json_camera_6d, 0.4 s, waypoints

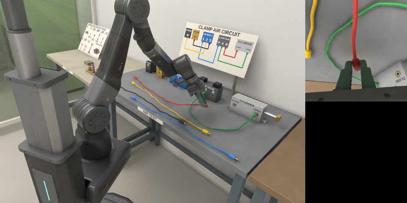R 253 8 1087, 48 84 24, 34 -44 83, 14. Base. Camera 603, 4 -88 -48
{"arm": {"position": [0.253, 0.008, 1.087], "rotation": [-0.806, 0.319, 0.499, 0.341, -0.438, 0.832], "gripper": 0.014}, "base": [0.000, 0.000, 0.000]}

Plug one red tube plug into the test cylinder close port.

{"arm": {"position": [0.302, 0.010, 1.090], "rotation": [-0.848, 0.502, 0.172, -0.109, -0.483, 0.869], "gripper": 0.000}, "base": [0.000, 0.000, 0.000]}
